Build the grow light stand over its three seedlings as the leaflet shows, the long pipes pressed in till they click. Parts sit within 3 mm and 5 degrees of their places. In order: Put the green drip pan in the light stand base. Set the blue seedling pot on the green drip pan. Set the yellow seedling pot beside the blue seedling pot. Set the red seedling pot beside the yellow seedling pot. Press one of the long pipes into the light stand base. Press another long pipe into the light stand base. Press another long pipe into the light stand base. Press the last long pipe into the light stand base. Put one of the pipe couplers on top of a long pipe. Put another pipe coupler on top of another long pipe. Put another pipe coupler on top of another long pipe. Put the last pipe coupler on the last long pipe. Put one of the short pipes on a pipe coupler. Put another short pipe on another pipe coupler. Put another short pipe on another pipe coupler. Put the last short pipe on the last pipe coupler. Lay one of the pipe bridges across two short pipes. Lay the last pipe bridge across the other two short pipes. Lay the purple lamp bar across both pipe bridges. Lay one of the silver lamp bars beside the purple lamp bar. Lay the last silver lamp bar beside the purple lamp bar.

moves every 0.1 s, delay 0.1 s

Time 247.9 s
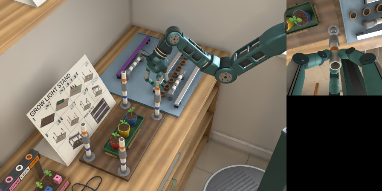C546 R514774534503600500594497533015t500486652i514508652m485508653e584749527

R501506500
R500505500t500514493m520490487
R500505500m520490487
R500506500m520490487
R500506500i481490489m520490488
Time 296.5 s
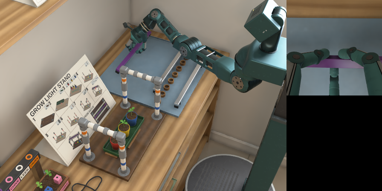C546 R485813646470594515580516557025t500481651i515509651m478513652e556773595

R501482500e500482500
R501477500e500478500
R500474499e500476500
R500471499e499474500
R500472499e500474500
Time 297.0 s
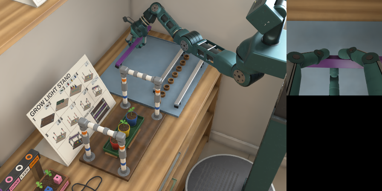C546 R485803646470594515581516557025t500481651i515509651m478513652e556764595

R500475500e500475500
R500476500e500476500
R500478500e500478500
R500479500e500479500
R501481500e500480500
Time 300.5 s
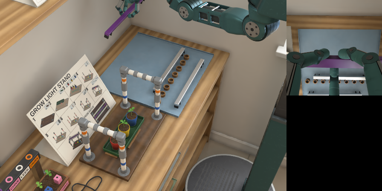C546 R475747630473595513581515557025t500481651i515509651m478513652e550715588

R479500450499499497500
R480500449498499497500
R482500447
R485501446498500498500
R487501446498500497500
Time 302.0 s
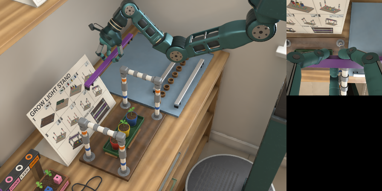C546 R462749546485599506582509557025t500481651i515509651m478513652e534736545

R512504447499500497500
R514504448499500497500
R516506450498500497500
R518507453
R518509457498499498500
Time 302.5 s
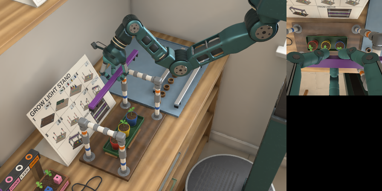C546 R469752520490599503582506557025t500481651i515509651m478513652e536741529

R516512464499499498500
R513514473499500498500
R508510484
hold
hold
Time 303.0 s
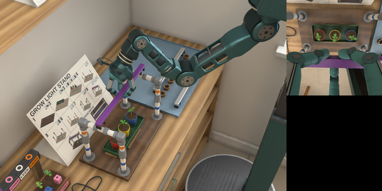C546 R475758505492600502582505557025t500481651i515509651m478513652e541747520

R500499501
hold
hold
R500501500
R500503500
R500505501500499499500
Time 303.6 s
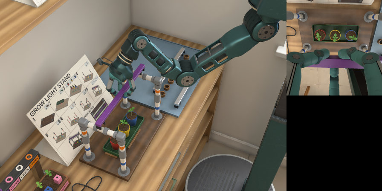C546 R475758505492600502582505557025t500481651i515509651m478513652e541747520

R500505501
R499505501
R500505501
R500504500
R500504500
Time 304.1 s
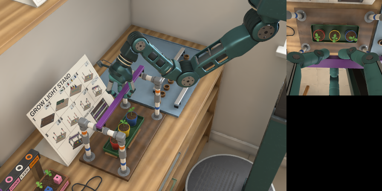C546 R475761506493600502581504558025t500481651i515509651m478513652e542748520

R500505500
R500505500
R500505500
R501505500
R501505500
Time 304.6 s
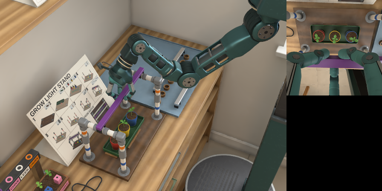C546 R475763505493600502581505558025t500481651i515509651m478513652e543750521

R500505500
R500504500
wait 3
Rt500502499i497498498m509495496
Rt500497500i502501500m504498498
Rt500492502i508504502m499501500
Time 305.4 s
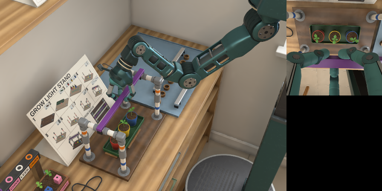C546 R475765505493600502581505558025t500481651i515509650m478513652e544751521

Rt500491502i509505502m497502500
Rt500492502i509505502
Rt500496500m497502500
Rt500499500i502501500m499501500
hold
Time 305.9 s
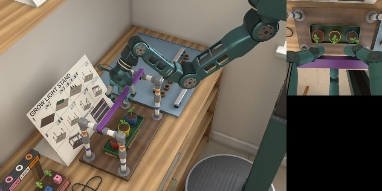C546 R475765505493600502581504558043t500471653i526515653m475515652e544751521

R500494500
R500483500
R499472505500501500500t500497500i503502500m497501500
R498465514500503500500
R497467528500506500500
R496474542500509500500
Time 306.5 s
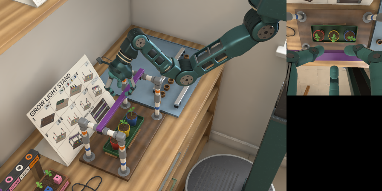C546 R475756508493600502582505557046t500469653i527516652m473516652e540746521

R496483551500511500500
R497488555500512500500
R501494556500510499500
R504500555500507498500
R508508553499503498500
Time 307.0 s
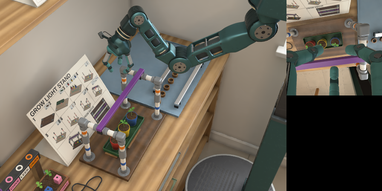C546 R473747533494600503591505541048t500468653i528516652m472516652e536740535

R511516551499500498500
R515523550498498497500
R517526548498497497500
R520526547498497497500
R522526545499497497500
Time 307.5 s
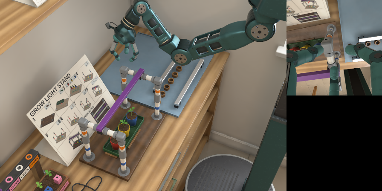C546 R480755559498600500591502541048t500468653i528516652m472516652e542744551

R524526544499497497500
R526527543498497497500
R527527542498497498500
R529527541499497498500
R531526539499497497500
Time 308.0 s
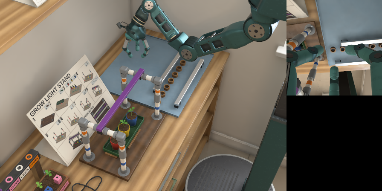C546 R493769581503600497589499546048t500468653i528516652m472516652e552749563

R533526537499497497500
R534526536499498497500
R535527535499498497500
R536527533499497497500
R537527531499497498500
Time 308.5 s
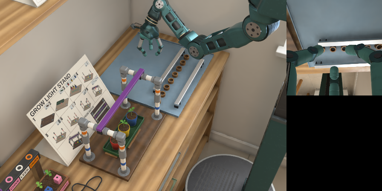C546 R510783601508600495587496550048t500468653i528516652m472516652e563753571

R536526528499498498500
R535525526499498497500
R532525522
R527524518500498498500
R519518512
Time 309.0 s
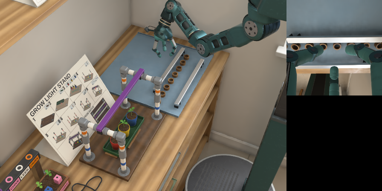C546 R528796615512599493584494553048t500468653i528516652m472516652e573755576

R509509506
hold
hold
hold
hold
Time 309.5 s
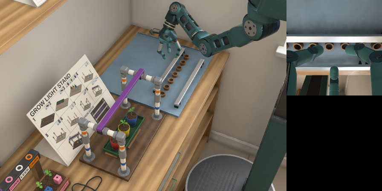C546 R533801618513599493584493554048t500468653i528516652m472516652e575756577

R500507500
R500514500
R500520500
R500521500
R500523500
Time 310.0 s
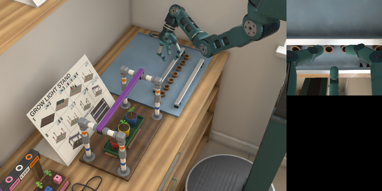C546 R533806618513599493584493554048t500468653i528516652m472516652e576757577

R500523500
R500523500
R500521500
R500518500
R500515500
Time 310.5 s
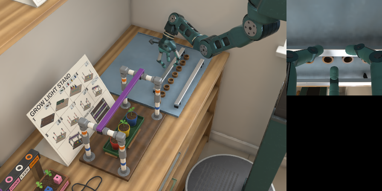C546 R533818618513599493584493554048t500468653i528516652m472516652e576757576

R500512500500500500500
R500509500
R500505500
R500502500
hold
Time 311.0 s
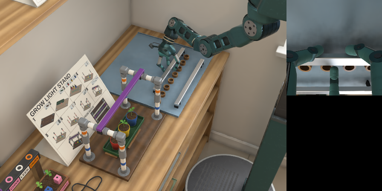C546 R533823618513599493584493554048t500468653i528516652m472516652e576757577

Rt500503500i498499500m502499500
Rt500509500i493496500m507496500
Rt500511500i490494500m510494500
Rt500503499i497498499m503498499
Rt500506497i492495497m508496497
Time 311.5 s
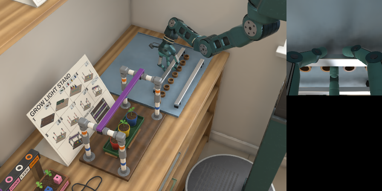C546 R533823618513599493584493554033t500477653i522512653m478513653e576757577

Rt500508497i491495496m510494496
R500499500
R500496500
R499492500
R499488500501500501500
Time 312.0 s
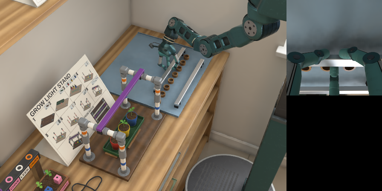C546 R533823618513599493584493554026t500481651i516510650m478513652e576757577

R499485500
R500483500
R500483500
R500488500
hold
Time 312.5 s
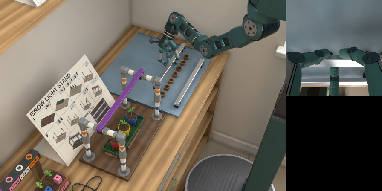C546 R533815618512599494584493554025t500481651i516509650m478513653e576757576

hold
hold
R488489496500503500500
R476478491500505500500
R467470488500507500500
R464469485500507500500
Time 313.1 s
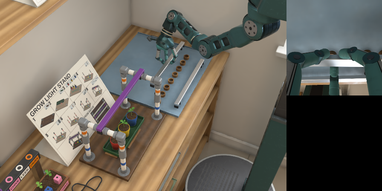C546 R528810617512599493586493551025t500481651i516509650m478513653e574757575

R462466484500508500500
R462465482500508500500
R462464481500509500500
R462465479499509500500
R462464477499509501500
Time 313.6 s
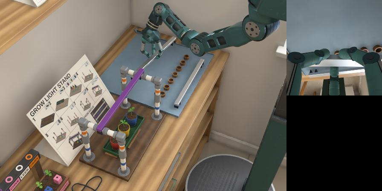C546 R509793608512599492592492539025t500481651i516509650m478513653e563751574

R463463476500508501500
R464463475500508501500
R465464474500509500500
R466464473500509500500
R467464472500509500500
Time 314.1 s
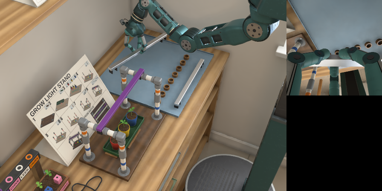C546 R490775596509599490597493524025t500481651i516509650m478513653e551742570

R468463471500509501500
R470464468500507501500
R474470462500501500500
R479478456500495500500
R483487450500491500500
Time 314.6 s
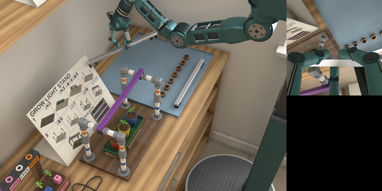C546 R474757580508599489599494512025t500481651i516509650m478513653e538731563

R484492446500489500500
R487496445500489500500
R489497445500489500500
R492499444499488500500
R494500444499488500500
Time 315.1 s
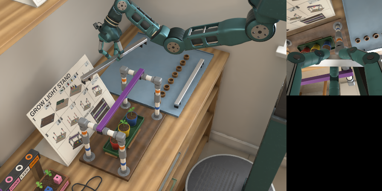C546 R466753552510599491595493530025t500481651i516509650m478513653e532729548

R496501445500489500500
R497502446500489500500
R500503448499490500500
R502505452499490500500
R503508459500492500500
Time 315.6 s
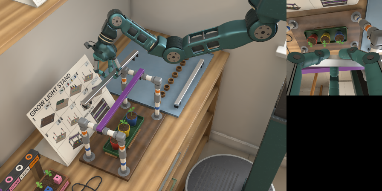C546 R464754524512599492587493548025t500481651i516509650m478513653e529729533

R503511467500493500500
R502507481
R501502493
hold
hold
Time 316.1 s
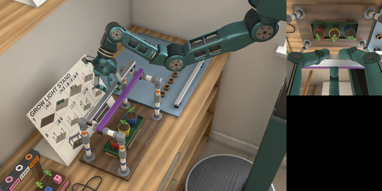C546 R465757510513599494582493557025t500481651i516509650m478513653e530731526

hold
hold
R500501500
R500503500
R500505501
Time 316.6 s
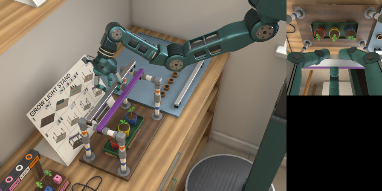C546 R465758510512599493582493556025t500481651i516509650m478513653e530731526

R501505501
R501505500
R500505500500500501500
R500505500
R500504500
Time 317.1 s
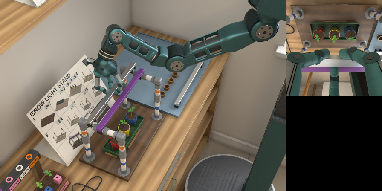C546 R465760510512599493582494556025t500481651i516509650m478513653e531733526

R500504500
R500505500
R500506500
R500505500
R501505500
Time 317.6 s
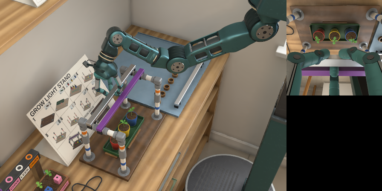C546 R465763510512599493582494556025t500481651i516509650m478513653e532734526

R501505500
R500503500
hold
hold
R500502500t500501499i497498499m509495496
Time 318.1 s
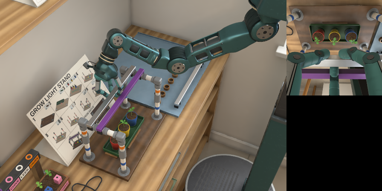C546 R465765510512599493582494556025t500482651i516509650m478513653e532735526

Rt500496500i502501500m504498498
Rt500491502i507504502m498501500
Rt500490502i509505502m496502500
Rt500492501i509505502
Rt500496500m496502500
Rt500499500i502501501
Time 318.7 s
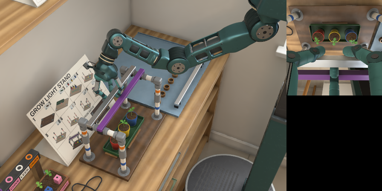C546 R465765510512599493582494556041t500471652i525514652m476514652e532735526

Rm497502501
R500493500t500497500i503501500m494504501
R500481500m493504501
R500478500
R501487500m499500500
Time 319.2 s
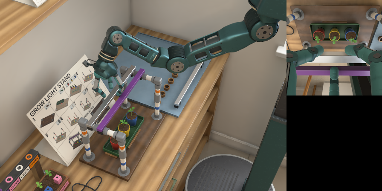C546 R465761510512599493582494556050t500468652i528516653m470517653e532734526

Rm502499500
hold
hold
hold
R500499500
R500495500e500496500
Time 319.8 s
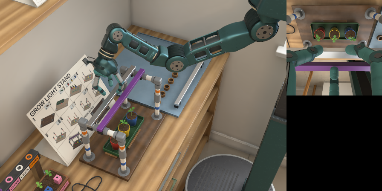C546 R465759510512599493582494556050t500467652i529517653m471517653e531733526

R500488500e500488500
R500480500e500481500
R500474500e499476500
R501474500e499477500
R500477500e500479500
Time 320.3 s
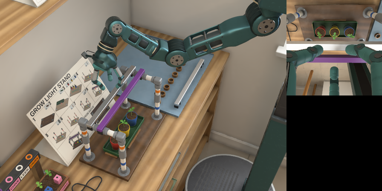C546 R465750510512599493582494556050t500467652i529517653m471517653e530726526

R500481500e501481500
R500480500e500480500
R500481500e501480500
R500481500e501480500
R500485501e502482500
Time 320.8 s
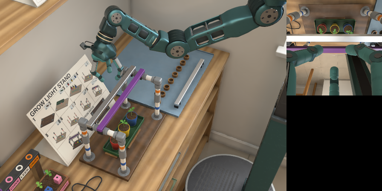C546 R465739510512599493582494556050t500467652i529517653m471517653e530715526

Re502490500
hold
hold
hold
hold
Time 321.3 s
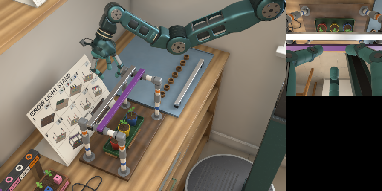C546 R465737511512599493582494556050t500467652i529517653m471517653e531710526

R509500513501500501500
R518501527501500502500
R525506538501500502500
R528510542501500502500
R532513543501500502500
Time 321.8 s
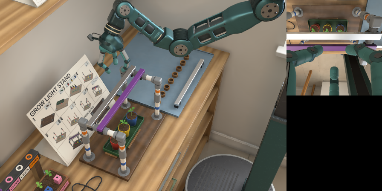C546 R472738522509599495583496556050t500467652i529517653m471517653e535717531

R533515543501500502500
R535516541502500502500
R536518540502500502500
R538519539502500502500
R539520539502500502500
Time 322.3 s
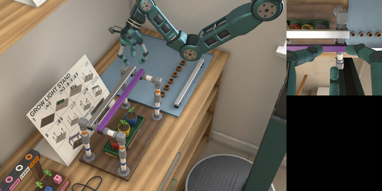C546 R490746543504600497583498556050t500467652i529517653m471517653e548732542

R540521537502500503500
R540522535502500503500
R541523533502500503500
R542525532502500503500
R542527530502500503500
